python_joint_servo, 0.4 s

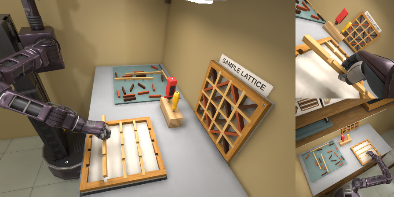R joints 87 133 -109 97 -52 20 129, 199 -614 77, 25 -15 -96, 92 -26 29, 7, tips 12 28 104, 20 48 105, 5 48 105, -9 36 47, -18 36 43. Torso joints 635. Base. Camera 141 -1055 614, 41 68 -61, 88 -48 5
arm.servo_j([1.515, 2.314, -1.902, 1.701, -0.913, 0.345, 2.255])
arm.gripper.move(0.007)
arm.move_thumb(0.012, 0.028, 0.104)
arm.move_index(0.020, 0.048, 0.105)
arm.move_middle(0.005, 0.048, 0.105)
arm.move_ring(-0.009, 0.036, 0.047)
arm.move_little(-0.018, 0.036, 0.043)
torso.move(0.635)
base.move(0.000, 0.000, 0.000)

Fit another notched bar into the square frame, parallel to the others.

arm.servo_j([1.526, 2.306, -1.946, 1.707, -0.921, 0.290, 2.247])
arm.gripper.move(0.000)
arm.move_thumb(0.013, 0.041, 0.100)
arm.move_index(0.019, 0.042, 0.103)
arm.move_middle(0.004, 0.043, 0.103)
